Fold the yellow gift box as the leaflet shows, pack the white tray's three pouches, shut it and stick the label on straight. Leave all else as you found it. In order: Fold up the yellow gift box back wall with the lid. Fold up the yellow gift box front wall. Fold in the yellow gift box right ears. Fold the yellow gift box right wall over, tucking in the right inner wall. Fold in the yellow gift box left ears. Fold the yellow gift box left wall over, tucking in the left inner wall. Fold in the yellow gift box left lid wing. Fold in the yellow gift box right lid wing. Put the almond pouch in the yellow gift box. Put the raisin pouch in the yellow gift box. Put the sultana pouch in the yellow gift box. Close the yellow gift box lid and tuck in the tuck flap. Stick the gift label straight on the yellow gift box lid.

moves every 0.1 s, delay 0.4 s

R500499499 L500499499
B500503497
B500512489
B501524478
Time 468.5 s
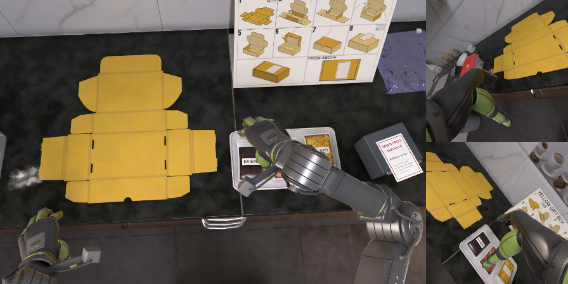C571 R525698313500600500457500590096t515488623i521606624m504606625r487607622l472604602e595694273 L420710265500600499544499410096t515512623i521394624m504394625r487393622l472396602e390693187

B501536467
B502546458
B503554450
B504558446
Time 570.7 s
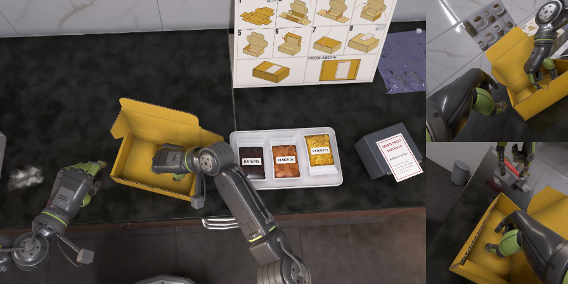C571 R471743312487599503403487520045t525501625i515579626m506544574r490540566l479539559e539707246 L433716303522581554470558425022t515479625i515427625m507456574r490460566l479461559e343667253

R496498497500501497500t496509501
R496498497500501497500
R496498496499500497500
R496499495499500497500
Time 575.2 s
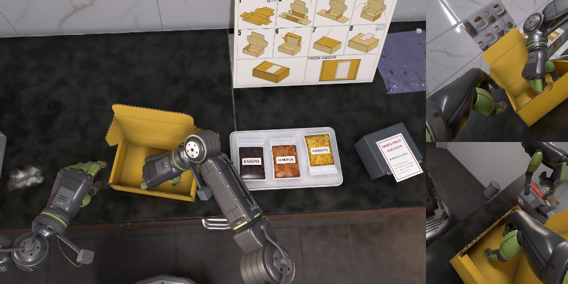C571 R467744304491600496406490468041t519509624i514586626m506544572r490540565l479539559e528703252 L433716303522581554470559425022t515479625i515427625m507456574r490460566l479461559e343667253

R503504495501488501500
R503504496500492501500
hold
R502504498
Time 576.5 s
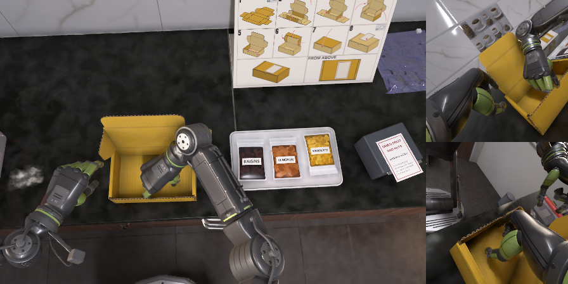C571 R468745302497600498415497448038t519511624i514585626m506544572r490540565l479539559e524699255 L429716304528581552462559428022t515479625i515427625m507456574r490460566l479461559e335667243

R502512497501499498500 L516500504502492497500e514503520
L516500497504489495500e516509519
L517500497507488494500e519515522
L517501498508488494500i501501500
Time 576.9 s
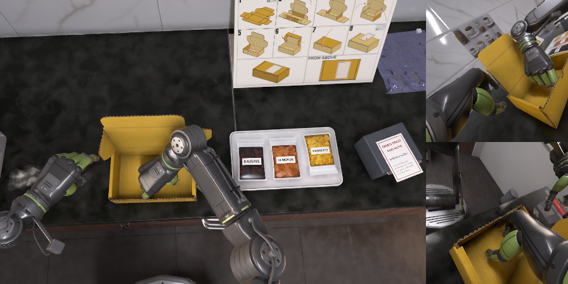C571 R467745302500600500415500447041t516508624i514585626m506544572r490540565l479539559e524699255 L429717311531580551452559436022t515479625i515427625m507456574r490460566l479461559e337666246

L517501499508488494500
L516502502508490495500
L514502504509493497500
L513502505509494497500
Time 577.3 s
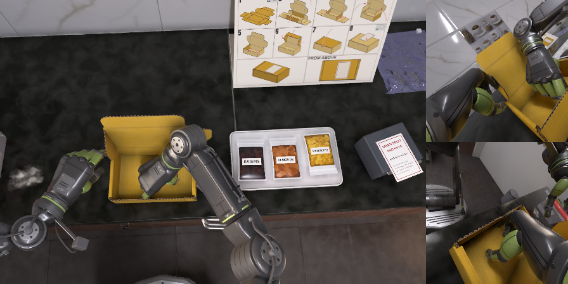C571 R467745302500600500415500447041t517508624i514585626m506544572r490540565l479539559e524699255 L436717311527573563469568434022t515479625i515427625m507456574r490460566l479461559e345672255

L512502507509494497500i500499500
L513502512508496498500i500498500e521511512
L513501517507498499500e520506511
L509500518504499499500e513503507
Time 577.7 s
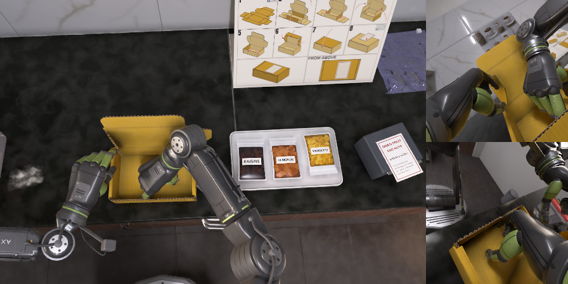C571 R467745302500600500415500447041t516508624i514585626m506544572r490540565l479539559e524699255 L441718313523564573481577439021t515479625i515429625m507456574r490460566l479461559e355681262

L504500515e506501503
L501500509i499497501e502500501
L500500504e502499501
Li499496501
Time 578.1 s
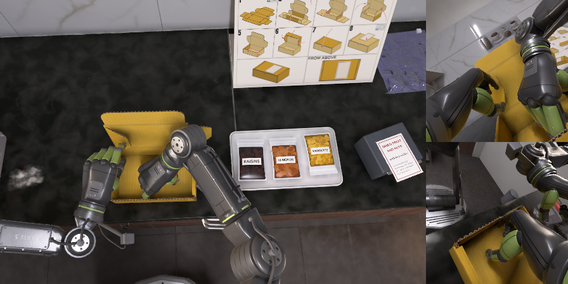C571 R467745302500600500415500447041t516508624i514585626m506544572r490540565l479539559e524699255 L446719320521555581487584447021t515479625i516429625m507456574r490460566l479461559e362684266

L500499502
hold
hold
hold
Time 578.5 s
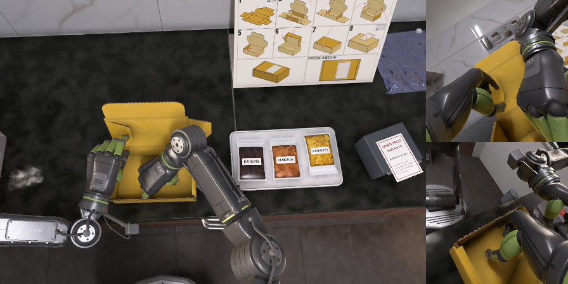C571 R467745302500600500415500447041t516508624i514585626m506544572r490540565l479539559e524699255 L446719323521555581487584447022t515479625i515429625m507456574r490460566l479461559e363684266

L500499504
L500499508i500496500
hold
L501499502i499495500
L501499501
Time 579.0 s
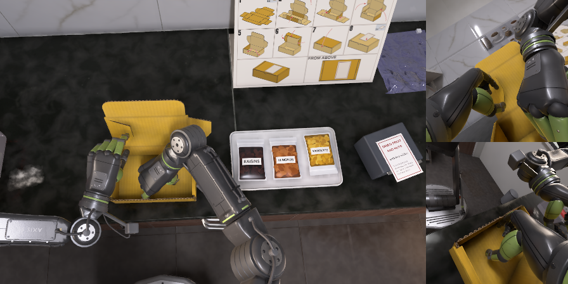C571 R467745302500600500415500447041t516508624i514585626m506544572r490540565l479539559e524699255 L446719324521555581487584447022t515479625i515428626m507456574r490460566l479461559e363684266

hold
Li499495501
hold
Li499495501
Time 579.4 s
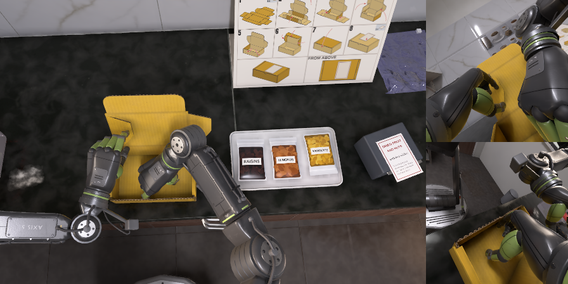C571 R467745302500600500415500447041t516508624i514585626m506544572r490540565l479539559e524699255 L446719325521555581487584447022t515479625i515428625m507456574r490460566l479461559e363684266

L499499498
L493498481496500501500
L486497463492501503500t500505500i500490500e478491489
L483496460489504504500e473483486
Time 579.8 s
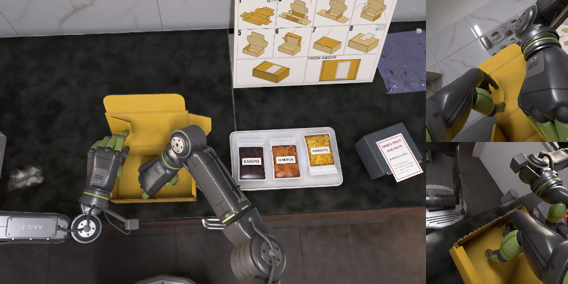C571 R467745302500600500415500447041t516508624i514585626m506544572r490540565l479539559e524699255 L446719325521555581487584447022t515479625i515428625m507456574r490460566l479461559e363684266

L483495466486506505500
L485496471485507506500
L486495473485507506500i500503500
L487496474484507506500i500505500
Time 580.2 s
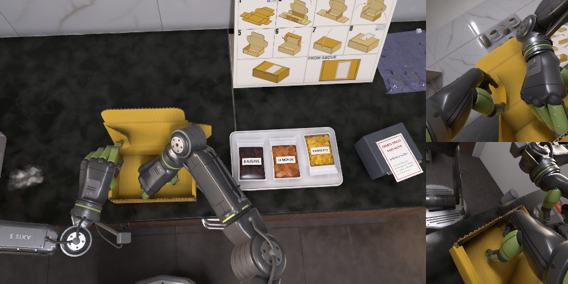C571 R467745302500600500415500447041t516508624i514585626m506544572r490540565l479539559e524699255 L440718311521565573481576438031t515483625i515418626m507456574r490460566l479461559e355680262

L488496476485507505500
L493497485491504503500
L498498494
hold
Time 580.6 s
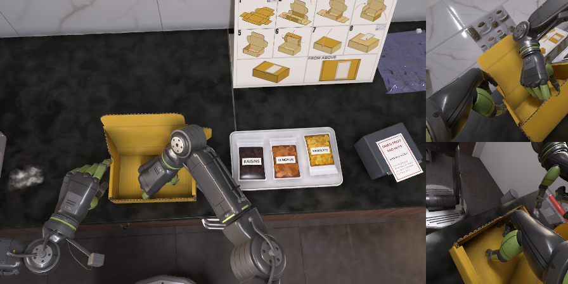C571 R467745302500600500415500447041t516508624i514585626m506544572r490540565l479539559e524699255 L435717300522580556470560426031t515484625i515420626m507456574r490460566l479461559e343671253

hold
R503506498501505499500t499500501i501498500
R504500499500512499500t499504501i501493500 L502499500499502501500t500506500i500495500
R504494500500514499500t500510500i501487499m500500498r500500498l500500498e509505497 L508500501497507503500t500507500i500494500e502490502
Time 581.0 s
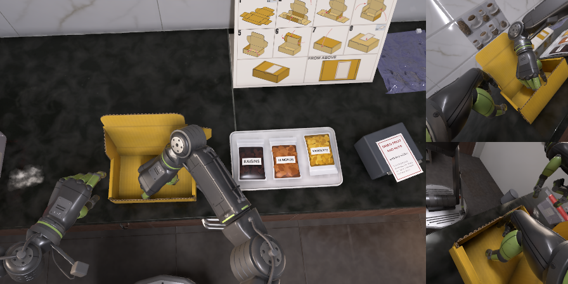C571 R467745302500600500415500447041t516508624i514585626m506544572r490540565l479539559e524699255 L433717296522585548466553423030t515484625i515422626m507456574r490460566l479461559e340668250

R505485501500515501500t502519498i502480497m500500497r500500497e516501495 L513501503494512505500
R508469503500515503500t502533493i503469492m500500497l501500497 L516502503492515506500
R513456505500514505500t503534489i504469489m500500497r500500497l501501498 L517502503492516507500
R518455506500513506500t499494501i498507502m500500504r500500503l500500503 L517501503492516507500
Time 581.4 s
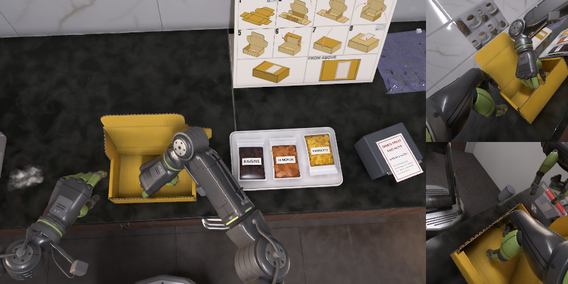C571 R468744302501600499408500461030t515515625i516575625m506544571r490540564l479539558e528701253 L435717297522587544459549423038t515489625i515417626m507456574r490460566l479461559e340667250

R525463507499513506500t499481505i497521506m500500502r500499503l500500502 L516501504492515506500
R537475507500513507500i497520506m500500505 L516501504492515506500e520470513
R548486506501512508500t499492502i498509502r500500502l500500502 L517502504493515507500e526467515
R553492505501512509500 L519505505493515508500e534469518
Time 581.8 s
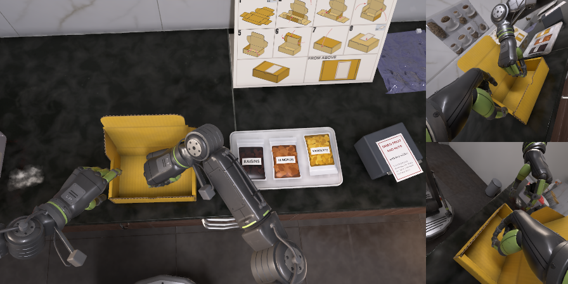C571 R473729304494600500402494480000t516539619i519552620m506544569r490540562l479540556e537697252 L441719298522593529439536430040t515491625i515416626m507456574r490460566l479461559e344659254

R551493506502512509500 L521508506493514509500e541470519
R540495508503509508500 L518507506495511508500e542473516
R530497510503507507500 L515506505496508507500e541475512
R524497511503506507500 L512506504497507507500e537479509
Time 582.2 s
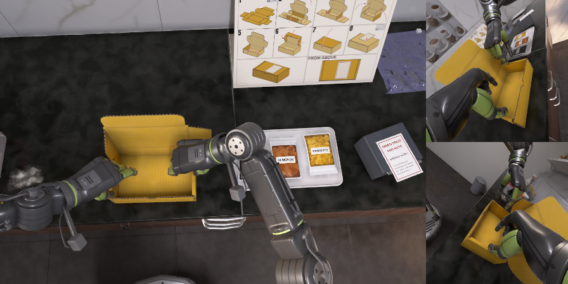C571 R494720308481598503402481501022t515521625i515573626m506543574r490540566l479539560e550698245 L449722300516598511419520444040t515491625i515416626m507456574r490460566l479461559e355646260

R527498513504507508500 L512509505497508507500e529498511
R534497516506509511500 L515515506497509508500e519520516
R533497520507509511500 L513528503496508506500e511536518
R525498525507508510500 L506542500e505544516
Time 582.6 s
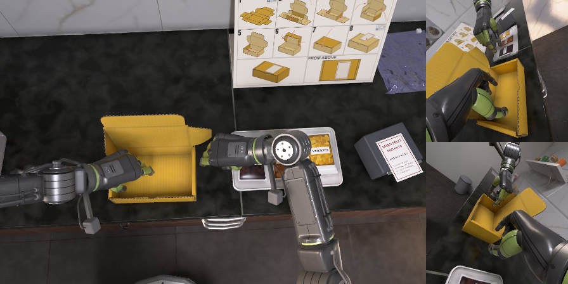C571 R506719313472596509405471509022t515521625i515573626m506543574r490540566l479539560e557699239 L455725302507600505412508453040t515491625i515416626m507456574r490460566l479461559e372635266

R506499531506506508500 L500546498e499544511
R485499537506504504500 L498537499e497541507
R479498530506502501500 L498524499e495531503
R487498514 L498510498
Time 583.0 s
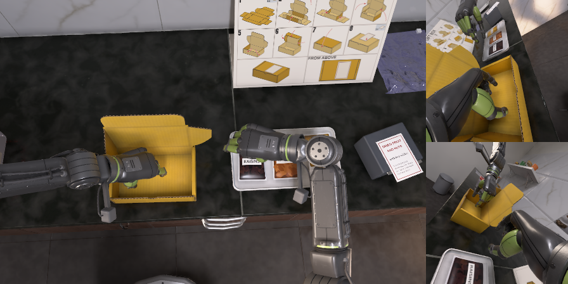C571 R519718322459588523413455517022t515521625i515573626m506543574r490540566l479539560e558700238 L460737304499600499407498463040t515491625i515416626m507456574r490460566l479461559e378647272

Li500497500
R500500500500500500500
hold
L497510498
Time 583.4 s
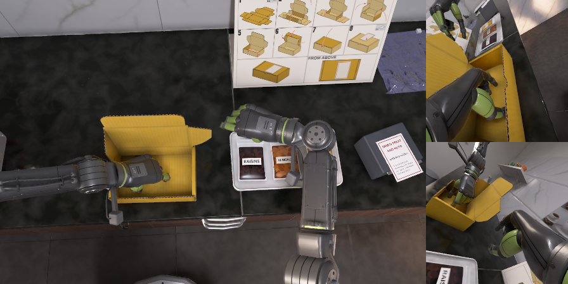C571 R514718334456585530415450517022t515521625i515573626m506543574r490540566l479539560e549697246 L460745304500600500407500463039t515490624i515417626m507456574r490460566l479461559e377658274

Li500496500
Li500496500
R499498499
Li500495500
hold
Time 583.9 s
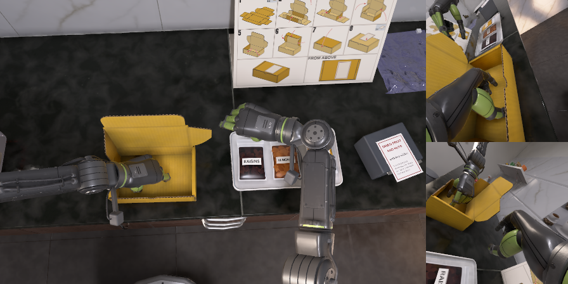C571 R514718334456585530415450517022t515521625i515573626m506543574r490540566l479539560e549696246 L460745304500600500407500463039t515491624i515417625m507456574r490460566l479461559e377659274

R499499500
hold
R496499499 Li500494500
R481499495500497498500 Li501494500
R468498490499496497500 Li501493500
R475498485499503499500
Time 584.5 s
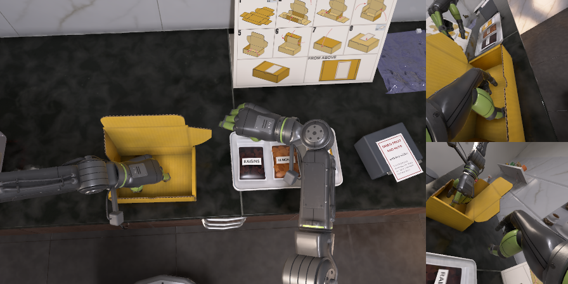C571 R513718334456585530415450517022t515521625i515573626m506543574r490540566l479539560e549696246 L460745304500600500407500463039t515491624i515417625m507456574r490460566l479461559e377659274

R490499481499511501500
R498498479499514503500e526518468 Li500494500
R498498479498515503500e524514469
R495499481498515504500i501499500e519513471
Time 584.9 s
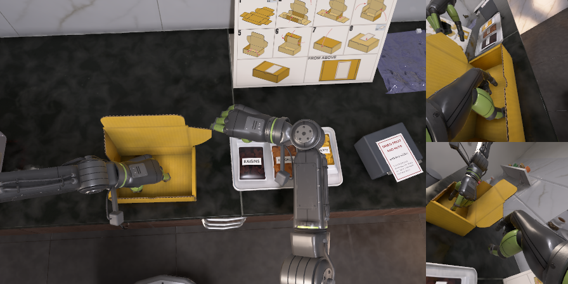C571 R504718331458586529414452517022t515521625i515573626m506543574r490540566l479539560e550701243 L460745304500600500407500463039t515491624i516416625m507456574r490460566l479461559e377659274

R491499484499515505500 Li500494500
R490499485499516505500
R489499485498516505500 Li499494500
R486500487499515506500
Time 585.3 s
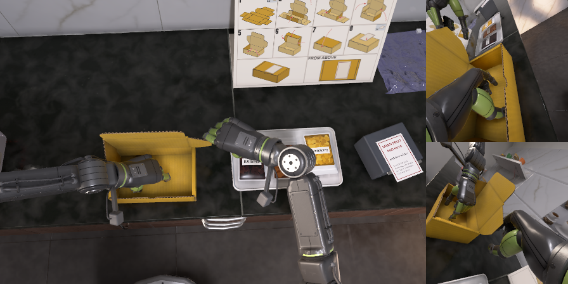C571 R503717322462585536422450537022t515521625i515573626m506543574r490540566l479539560e560708230 L460745304500600500407500463040t515491624i515416625m507456574r490460566l479461559e377659274

R484500490501515506500
R483500491502515506500
R482500491503515507500
R482500494505514507500i500501500
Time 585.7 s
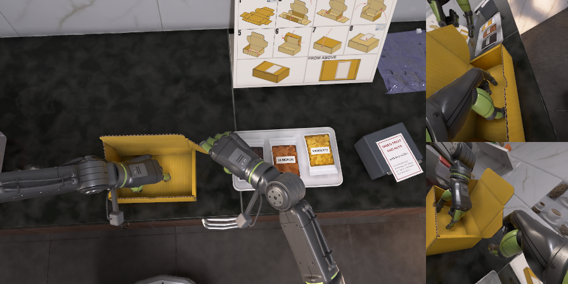C571 R499717317465583543438445555021t515521625i515572626m506543574r490540566l479539560e565711220 L460745304500600500407500463040t515491624i515416625m507456574r490460566l479461559e377659274

R482500498506513506500 Li500494500
R483500500507512505500i500502500
R483502500507512505500i501502500
R485503502508510505500
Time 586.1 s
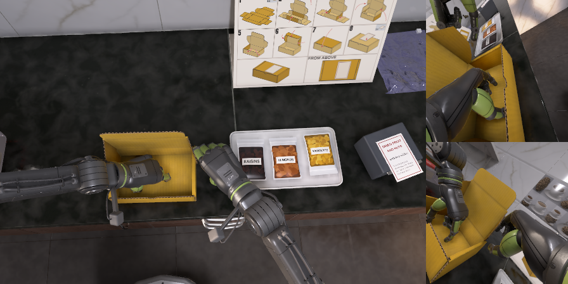C571 R493717314467578553455438564021t515521625i515571625m506543574r490540566l479539560e559722214 L460745304500600500407500463040t515491624i515416625m507456574r490460566l479461559e377659274

R487503505508508503500i501502500 Lt501500500
R487504507508506503500
R487504509508506503500i500503500
R488504514508505502500
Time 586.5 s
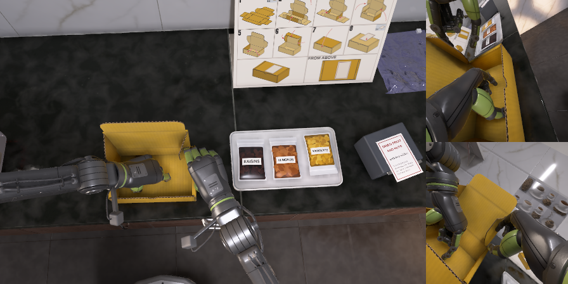C571 R486717314471569566473428563021t515521625i515571625m506543574r490540566l479539560e541736209 L460745304500600500407500463040t515491624i515415625m507456574r490460566l479461559e377659274

R487504519507503501500
R491503521 Li500496500
R495502519501501500500
R498501514i500502501
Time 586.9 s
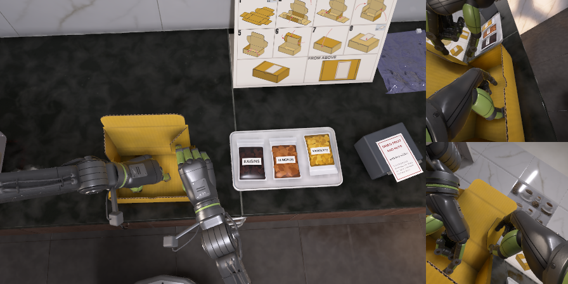C571 R481718318474557578483418554022t515521625i515572625m506544574r490540566l479539560e527742206 L460745304500600500407500463040t515490624i515414626m507456574r490460566l479461559e377659274

R499501509 Lt501501501i500497500
Lt501500501i500498500
R500500502 Lt501495500i501504500m500500499r500500499l500499499
Ri499503501 Lt501491500i501509500m500500497r500500497l501500497
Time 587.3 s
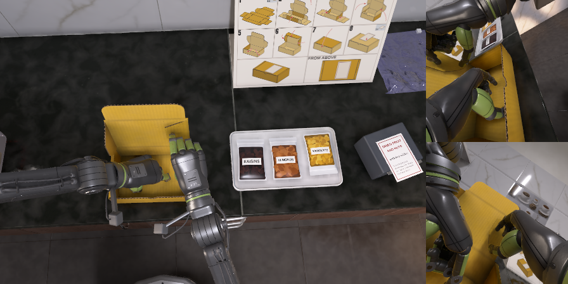C571 R478718325475554580484416552022t515521625i515572625m506544574r490540566l479539560e522741210 L460745304500600500407500463040t515490624i515414626m507456574r490460566l479461559e377659274

Lt501490500i501509500
Lt501491500m500500497r500500497l501499497
Ri499504500 L497510498t501493500i501507500m500500497r500500497l501500497
Lt501494500i501505500m500500497l500500498
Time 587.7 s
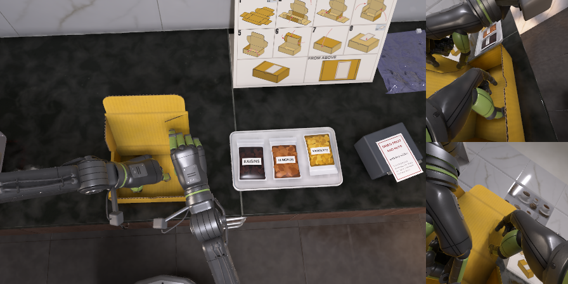C571 R478718326475554580484416552021t515521625i516572625m506544574r490540566l479539560e521741211 L460745304500600500407500463040t515490624i515415625m507456574r490460565l479461559e377659274

Lt500496500i500503500m500500497r499499498l500499498
Lt500497500i500502500l499499500
Ri499504500 Lm499500500r500499500
Lt500498500i500501500m500500502r500500502l500500502
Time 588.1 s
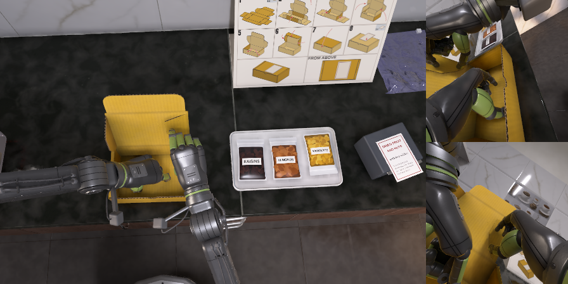C571 R478718326475554580484416552021t515521625i515572625m506544574r490540566l479539560e521741211 L460745304500600500407500463039t515490624i515416625m507456569r491460561l479461555e377659274

Lm500500503
Lt501499500m500500503r500500503l501501502
Ll501501502
Li501500500m500500502
R502500497499500500500i500504501 Lr500500501l500500501
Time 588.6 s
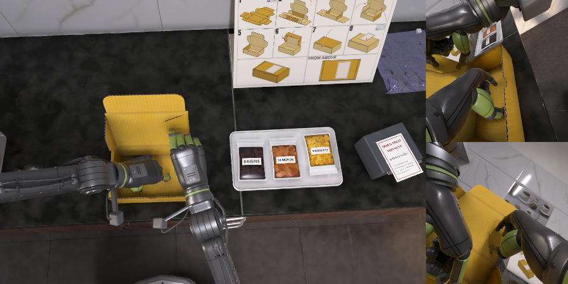C571 R478718326475554580484416552022t515521625i515572625m506544574r490540566l479539560e521741211 L460745304500600500407500463040t514491624i515416625m506456570r490459562l478460556e377659274

R510498480495499499500 Ll500500501
R520496462491498497500 Lm500500501
R526494457487497495500 Lr500500501
R527493459483496494500i499500500
R527493462482496494500i500498500
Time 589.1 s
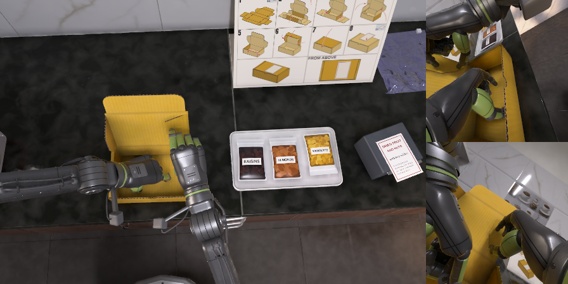C571 R478718325475555579483417553023t515521625i515574626m506544574r490540566l479539560e524741209 L460746304500600500407500463040t515491624i515415625m506456572r490459564l479461558e377659274

R525494466483497494500i500497500
R515496478488498496500
R505498492495499498500
hold
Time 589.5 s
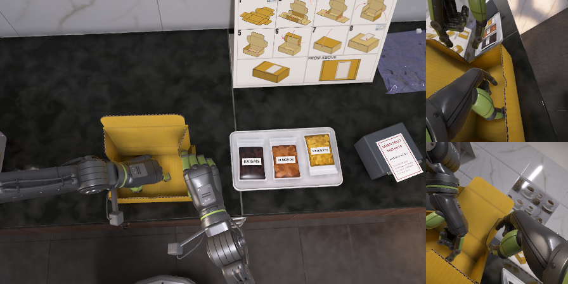C571 R489716307476572566475430567023t515521625i515576626m506544574r490540566l479539560e543736203 L460746304500600500407500463040t515491624i515415625m506456573r490459565l479461558e377659274

hold
hold
hold
R501500500
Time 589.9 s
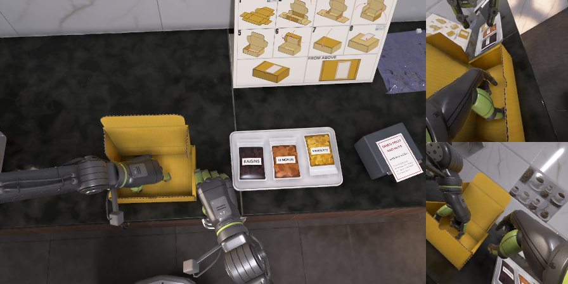C571 R495716299479581555471441575022t515521625i515573626m506544574r490540566l479539560e550733204 L460746304500600500407500463040t515491624i515416625m506456573r490459565l479461558e377659274

hold
hold
hold
R510502500497493496500t500489500i500510500 L497486497t500491500i500507500
R520505499494486493500t500487500i500512500 L497463496t501480498i501518499m500500498r500500498l500500499
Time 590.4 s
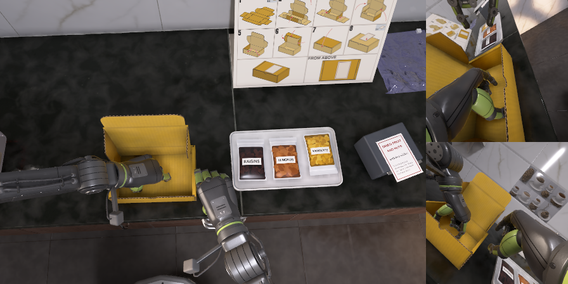C571 R495716299479581555471441575022t515521625i515573626m506544574r490540566l479539560e550732204 L460746304500600500407500463040t515491624i515416625m506456573r490459565l479461558e377659274

R526505498494484492500i500510499 L499447495t502467493i503531494m500500497r500500497l500500497e486471490
R526505497494484492500 L493449488501500498500t503461488i504536488m500500497l501500497e482472487
R521504498495487494500 L485466486502500496500t499509502i498492502m500500502r500500502l500500502
R509501499497493497500 L487487491i498479506m500500502r500501503
Lm500500502
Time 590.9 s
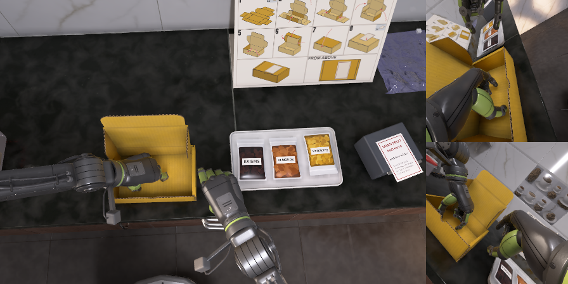C571 R501718299478585547457448574037t515511625i515583626m506544574r490540566l479539560e564722204 L459736304499600500407499463021t515478623i516428625m506456572r490459564l479461558e373652271

R499499500 Lm500500502r500500502
hold
hold
hold
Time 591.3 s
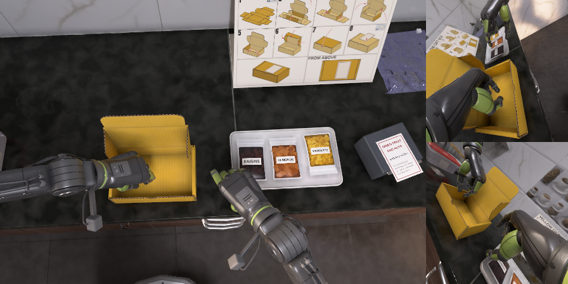C571 R508719298478590538443456569041t514508625i515585625m506544574r490540566l479539560e570714205 L455724300503600502407503463022t515478624i515427625m506456572r490460565l478461559e366647267

R506501498498495497500 L483496491502500496500
R514503499496490495500 L465493484503501492500t500495500i499505500
R519504499495487493500 L454492483503502490500t501490499i501509499m500500499r500500499
R522506498494485492500 L448493486503503491500t500496500i500504500m500500501r499500500
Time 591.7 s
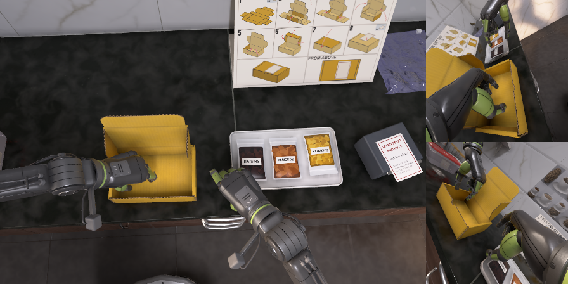C571 R508720298478590538443456569041t514508625i515585625m506544574r490540566l479539560e570714204 L456725300503600501407503463025t515481624i515425626m506456574r490460566l478461559e366648267

R524506499493484492500 L446496493502506495500t501490498i501511497m500500499r500500499
R525506499493484492500 L445498499500509498500t499502501i499499500m500500501r500500501e466522462
R525506499493484492500 L445498503500510499500t500503501
R525506499493484492500 L445497503500510499500
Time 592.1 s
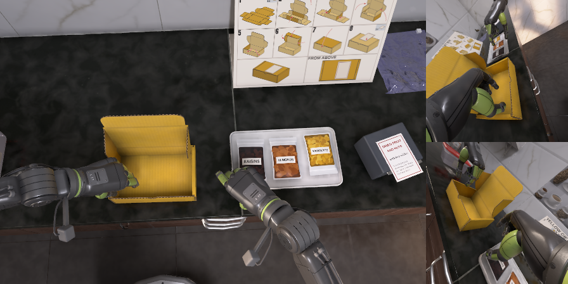C571 R515722298480593529429465562041t515508625i515585625m506544574r490540566l479539560e574708207 L441722295514599506408515465016t515475624i516431625m506456573r490460566l478461559e344654253

R524506499494484491500 L444497502499510499500t500502500
R523506498494484491500 L449497502500509499500
R524507498493484491500 L468498501500506499500
R522506499493485492500 L489499500
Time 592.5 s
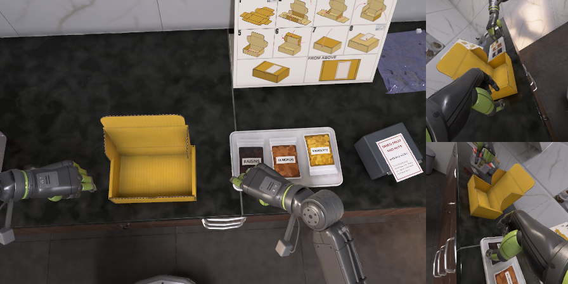C571 R527725297487598513411483543041t515508625i515585625m506544574r490540566l479539560e574703214 L414721294519598505404520478017t515476624i515431625m507456574r490460566l478461559e331663236

R514504499496491495500
hold
R501499498
R500498498500500500500
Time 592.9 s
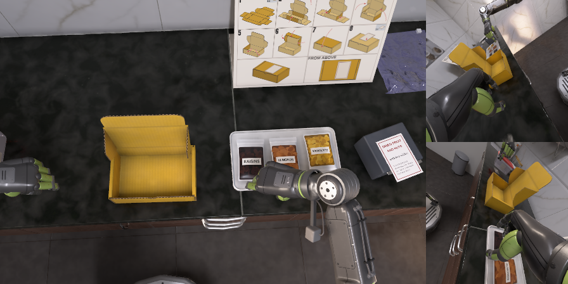C571 R536728296496600503403496524041t515508625i515585625m506544574r490540566l479539560e571699223 L400720295522598503403522487018t515476624i515431625m507456574r490460566l478461559e328665231

R500499499
hold
hold
hold
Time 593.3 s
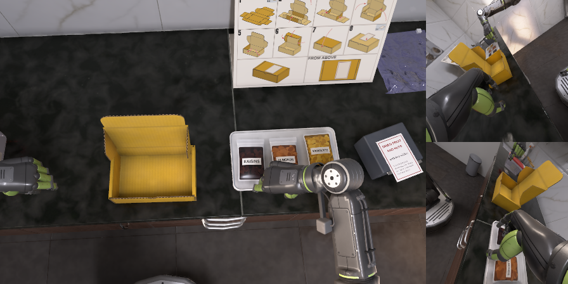C571 R539729296499600500402499519041t515508625i515585625m506544574r490540566l479539560e571698223 L400720295521598503403521487018t515476624i515431625m507456574r490460566l478461559e328665231

B500497502
B502487510
B504473520
B506461529
